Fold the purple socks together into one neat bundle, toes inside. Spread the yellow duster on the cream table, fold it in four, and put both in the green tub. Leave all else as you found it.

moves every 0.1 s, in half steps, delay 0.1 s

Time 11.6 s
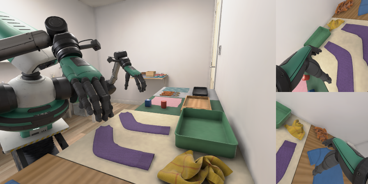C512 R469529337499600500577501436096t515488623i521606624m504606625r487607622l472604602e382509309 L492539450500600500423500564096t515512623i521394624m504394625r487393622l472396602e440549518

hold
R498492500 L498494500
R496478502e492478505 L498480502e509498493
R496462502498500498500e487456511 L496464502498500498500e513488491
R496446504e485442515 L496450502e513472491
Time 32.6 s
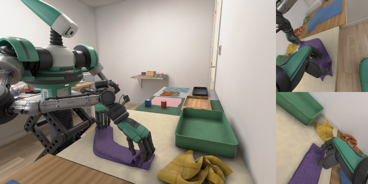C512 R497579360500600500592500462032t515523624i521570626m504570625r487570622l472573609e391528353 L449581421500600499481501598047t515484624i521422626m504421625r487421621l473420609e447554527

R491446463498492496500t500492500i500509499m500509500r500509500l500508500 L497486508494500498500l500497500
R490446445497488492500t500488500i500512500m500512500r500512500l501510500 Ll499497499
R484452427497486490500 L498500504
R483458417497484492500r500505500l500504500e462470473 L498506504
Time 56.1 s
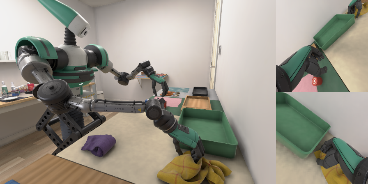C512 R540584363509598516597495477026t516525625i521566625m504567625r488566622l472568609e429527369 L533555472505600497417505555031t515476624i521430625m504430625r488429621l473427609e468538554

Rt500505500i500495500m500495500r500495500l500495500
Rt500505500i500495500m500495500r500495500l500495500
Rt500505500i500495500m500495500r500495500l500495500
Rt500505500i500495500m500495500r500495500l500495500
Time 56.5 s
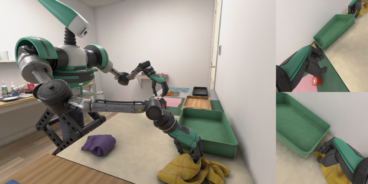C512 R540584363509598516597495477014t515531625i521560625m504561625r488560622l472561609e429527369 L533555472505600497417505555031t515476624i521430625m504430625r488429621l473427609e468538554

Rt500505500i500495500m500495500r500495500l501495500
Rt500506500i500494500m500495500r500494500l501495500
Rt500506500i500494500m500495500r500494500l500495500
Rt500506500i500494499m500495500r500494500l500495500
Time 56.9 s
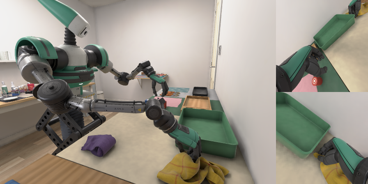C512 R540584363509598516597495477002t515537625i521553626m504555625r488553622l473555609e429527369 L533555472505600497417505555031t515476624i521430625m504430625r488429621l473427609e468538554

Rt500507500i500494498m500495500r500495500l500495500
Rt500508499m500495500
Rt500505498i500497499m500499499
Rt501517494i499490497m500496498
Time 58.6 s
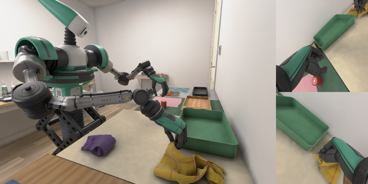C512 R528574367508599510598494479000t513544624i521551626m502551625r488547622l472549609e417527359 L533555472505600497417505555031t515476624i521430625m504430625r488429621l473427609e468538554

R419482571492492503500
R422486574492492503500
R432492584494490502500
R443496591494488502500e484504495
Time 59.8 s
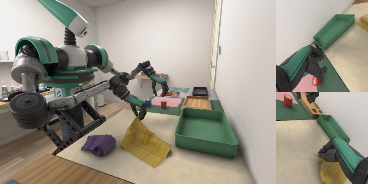C512 R497573424505600500600495505000t513545624i520552626m503551626r488547622l472549609e410536361 L533555472505600497417505555031t515476624i521430625m504430625r488429621l473427609e468538554

R480510604500488500500t505520491i500484493m501492496e538522549
R480512600500490502500t504523490i498483493m501491496e534524551
R483518584500490500500t503516493i496488495m501493496e526520546
R487524561t503514495i495490496m501493497e515518535
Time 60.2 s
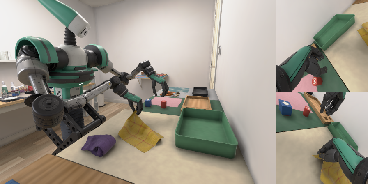C512 R493575446505600500599495513000t514545624i524550626m503552626r488547622l472549609e418541370 L533555472505600497417506555031t515476624i521430625m504430625r488429621l473427609e468538554

R493524535502496500500
R497520516i498490496m501494497
R498512504500500500500t503507497i500496498m501499498r499505500l499505501
Rt503493499i500508500m501510499r499512500l499511501
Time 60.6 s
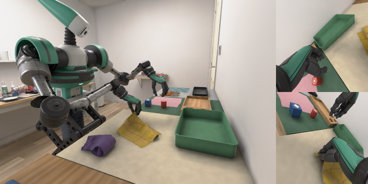C512 R491580452505600501599495516000t513544625i521551626m503551626r488547622l472549609e419543376 L533555472505600497417505555031t515476624i521430625m504430625r488429621l473427609e468538554

Rt502484500i500514500m501512500r500519500l499518501
R500500500t503483500i499516500m500512499l500512500
Ri500512499m500508499l500509499
Rt500495500i500505500m500504500r500503500l501504499
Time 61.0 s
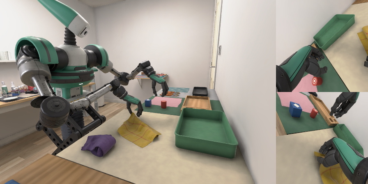C512 R491580452505600501599495515021t515528624i521565626m504565625r488566622l471566610e419544376 L533555472505600497417505555031t515476624i521430625m504430625r488429621l473427609e468538554

Rt500499500l501503499
hold
hold
R500488496t500498500i500502500m500503500r500503500l500503500
R501474492 L500500498
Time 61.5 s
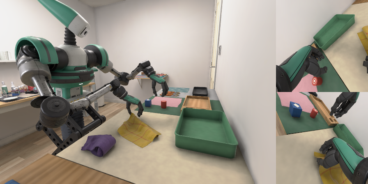C512 R491580452505600501599495515027t515526624i521568626m504567626r487567622l472570609e419544376 L533555472505600497417505555031t515476624i521430625m504430625r488429621l473427609e468538554

R502458480500498500500 L500500494
R503448468500496500500t500501500i500498500m500499500r500497500l500497500 L497502488500504502500t500498500i500502500m500503500r500502500l500503500
R504450446500492502500t500506499i500496499m500497499r500493500l500493500 L492506471500510502500t500496500m500501500r500503500
R504460423498488502500t500502500i500498500m500498500r500499500l500498500 L486510449500516500500t501487497i500506499m500503499
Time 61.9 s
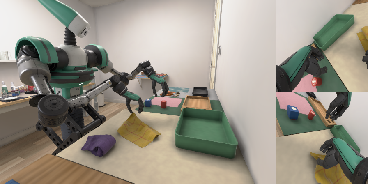C512 R492573448505600501598495516030t515524624i521569626m504570626r487569622l472572609e420541373 L533555470504600497417505556030t515476624i521431625m504431625r488430621l473428609e468538553

R505472405498484504500t500503500i500498500m500499500r500496500l500496500e462458431 L482514429500520500500t500498500i500501500m500501500
R504482395498482504500t500499500i500501500r500502500l500503500e452454430 L480518419502524502500t500492498i500505499m500504499
R504492393500484504500t500499500 L481522411502526502500t499506502i500498501m500500501
R504500397500488502500 L482524405500524500500
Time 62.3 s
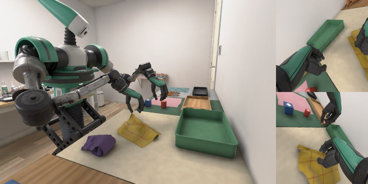C512 R493566430503600500596497527024t515528624i521566625m504568625r487565622l472567609e412533360 L529559457502600497426504567019t515468623i521435625m504433625r488432621l472430609e472541544

R504508403500494502500 L482528399500522500500
R505516409 L482530397500520500500t500503500
R505520411500498502500 L486532395500518500500
R505522413 L486534395502518502500
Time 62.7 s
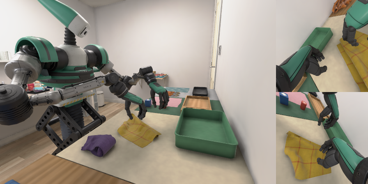C512 R493568410501600501595498532026t515527624i521567625m504568625r487567622l472570609e402527351 L526565437501600498437502578025t515473625i521433626m504433626r488432621l473430609e476544529

R504526423 L484536403502516502500
R503530436 L485538417500514500500
R503534458 L486544445
R502540478 L485548467498504500500
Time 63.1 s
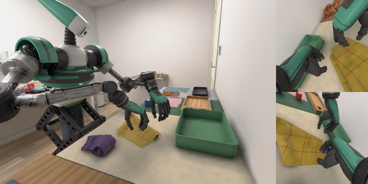C512 R494573393501600501594499533026t515527624i521567625m504568625r487567622l472570609e395525348 L523573417500600500447500585026t515474624i521433626m504433626r488432621l472430609e477544512

R499542492 L482544481
R500536498 L479534486
R500526502 L481520489
R500516502 L485510493
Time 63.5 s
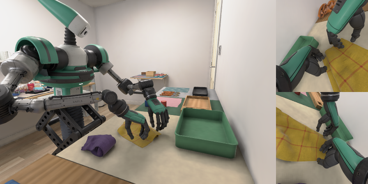C512 R494581390501600501594499533026t515527624i521567625m504568625r487567622l472570609e394527349 L519581411500600500449500586026t515474624i521433626m504433626r488432621l472430609e474547509

hold
hold
hold
L500500500
hold
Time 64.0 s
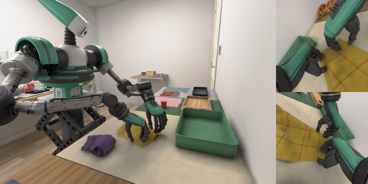C512 R494583391501600501594499533026t515527624i521567625m504568625r487567622l472570609e394528349 L517583410500600499449500586026t515474624i521433626m504433626r488432621l472430609e474547508

R500502500
L500502500
R498504500
R500504500 L500504502
R502504502 L502502506500498500500
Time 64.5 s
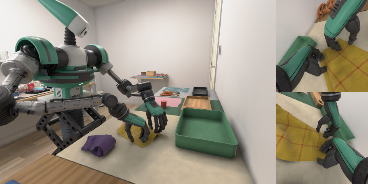C512 R494584390501600501594499533026t515527624i521567625m504568625r487567622l472570609e394528349 L517583410500600499449500586026t515474624i521433626m504433626r488432621l472430609e473548508

R508504503 L507504513500496500500
R514504505498498500500 L516504525500490500500
R521504508t500500501 L523504534500486500500
R527504512500496500500 L527504540500484500500
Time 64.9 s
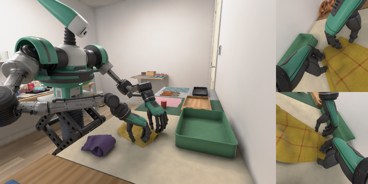C512 R496584391501600500594499534027t515526624i521567625m504568625r487567622l472570609e395528350 L520584414500600499445501583026t515474624i521433626m504433626r488432621l472430609e473548510

R527504512 L530504544500484500500
R527504512500496500500t501503500 L530502544500484500500
R529504510500496500500 L530502544500484500500
R529504512500496500500 L530504544500482500500
